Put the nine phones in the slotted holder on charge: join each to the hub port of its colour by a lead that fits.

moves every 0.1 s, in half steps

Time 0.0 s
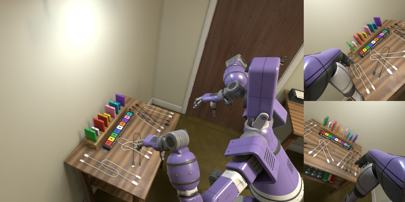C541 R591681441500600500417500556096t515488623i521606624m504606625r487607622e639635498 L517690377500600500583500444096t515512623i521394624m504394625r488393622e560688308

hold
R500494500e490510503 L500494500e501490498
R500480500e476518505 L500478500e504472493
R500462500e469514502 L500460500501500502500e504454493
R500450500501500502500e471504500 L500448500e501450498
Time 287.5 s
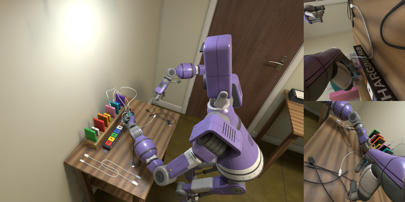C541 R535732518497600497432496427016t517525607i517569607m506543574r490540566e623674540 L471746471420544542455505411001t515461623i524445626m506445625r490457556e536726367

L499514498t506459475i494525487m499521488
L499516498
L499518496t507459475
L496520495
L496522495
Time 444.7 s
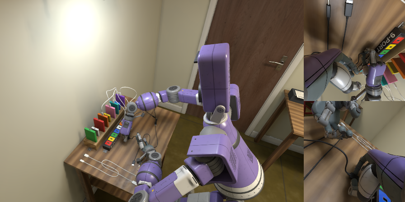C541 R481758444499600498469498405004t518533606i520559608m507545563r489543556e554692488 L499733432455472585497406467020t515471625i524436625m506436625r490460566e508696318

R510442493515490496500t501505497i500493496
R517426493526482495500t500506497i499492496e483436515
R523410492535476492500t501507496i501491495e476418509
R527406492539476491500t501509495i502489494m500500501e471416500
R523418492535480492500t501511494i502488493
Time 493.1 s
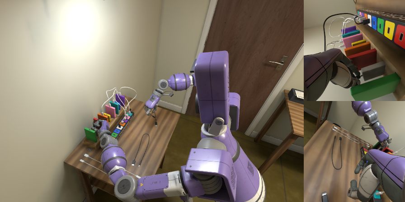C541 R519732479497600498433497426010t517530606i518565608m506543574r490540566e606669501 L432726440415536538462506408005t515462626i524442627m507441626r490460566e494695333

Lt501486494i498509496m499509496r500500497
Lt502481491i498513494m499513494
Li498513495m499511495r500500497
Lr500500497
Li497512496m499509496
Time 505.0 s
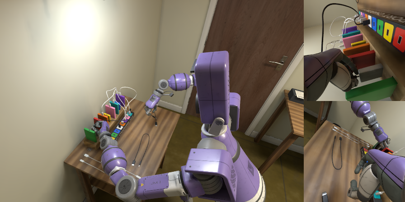C541 R519732479497600498433497426010t517530606i518565608m506543574r490540566e606669501 L432728440416537539462511408004t513461622i523438625m506446623r490459563e494697334

L502506501t507516503m501486502r500501504
L502504501t506517503m501485502
Lt505518503m501483503
Lt505520503m501482503
Lt504521503m501480503
Lt503522502m501479503
L503502503t503523502m501478503
L503494503t502524502m501477503
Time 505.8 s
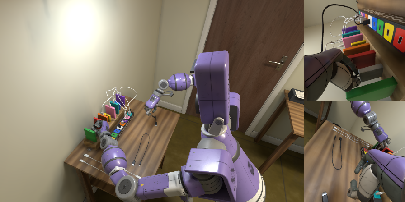C541 R519732479497600498433497426010t517530606i518565608m506543574r490540566e606669501 L432728440415537538463510408005t517462623i523438625m506445623r490460566e494697334

L504484505501504502500t502527502i500499500m501474503
L504476507497504503500t501528502m501473503
L504478505489504505500t496527501m501473502
L499486502485504506500t494520500i500497501
L496486501485504506500t492518500m502484502
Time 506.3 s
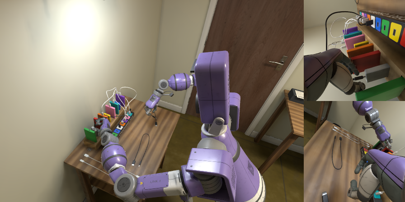C541 R519732479497600498433497426010t517530606i518565608m506543574r490540566e606669501 L433724442415537538461506408031t523478625i523441625m506424625r490460566e493693334

L494490500489502505500t491514499i501494501m502494501
L495494497t490511500i501494501m502498502
L505496495t493507499i500494500m501502501
L514492492t497502500m500506501
L526488489t499497500i500497500m499513499
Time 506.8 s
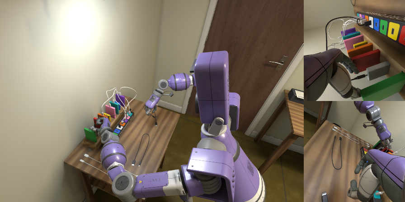C541 R519732479498600498433497426010t517530606i518565608m506543574r490540566e606669501 L434723441415537537460500408043t511486624i524434625m508423627r490460566e491690333

L536484486t501491500i500499500m499512498
L542484480t503486500i500502500m499509498
L546480479t504488500i500503500
L544482479t503492500
L537484485
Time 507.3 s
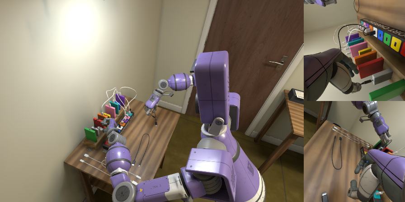C541 R519732479497600498433497426010t517530606i518565608m506543574r490540566e606669501 L445718436415537537460500408021t514472625i524436625m506436625r490460566e493692325

L523490492
hold
hold
hold
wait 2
Lt500504501i500494502m499504498
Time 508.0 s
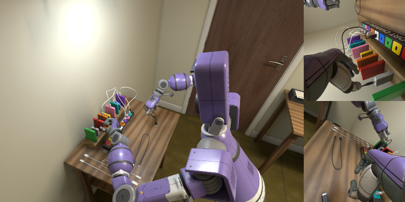C541 R519732479498600498433497426010t517530606i518565608m506543574r490540566e606669501 L447717435415537537460500408020t515471625i524436625m506436625r490460566e493693323

Lt500516502i498480503m499515486
Lt500531501i496468501m499518469
Lt500535498i493467497m500515459
Lt500526496i494479495m501506466
Li495490497m501500483
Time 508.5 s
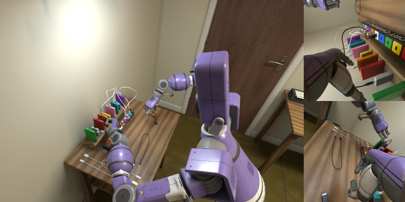C541 R519732479497600498433497426010t517530606i518565608m506543574r490540566e606669501 L447717435415537537460500408067t515509624i517399625m506457578r490460566e493693323

Lm501500493
hold
Lt501498500i500506501
L500500500499498498500t500492502i500512502m500500499
Lt500487501i500516501
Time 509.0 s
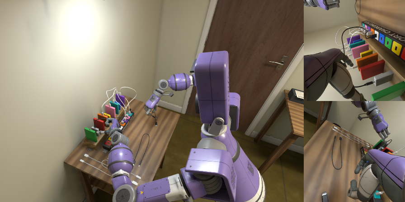C541 R519732479498600498433497426010t517530606i518565608m506543574r490540566e606669501 L447717435415537536461500408062t515507624i515404625m507457574r490460566e493693323

Lt500486500i500513500
L499500502t500489500i500511500
Lt500490500i500512500
L496502501t500487500i500513500
Lt500488500i500512500
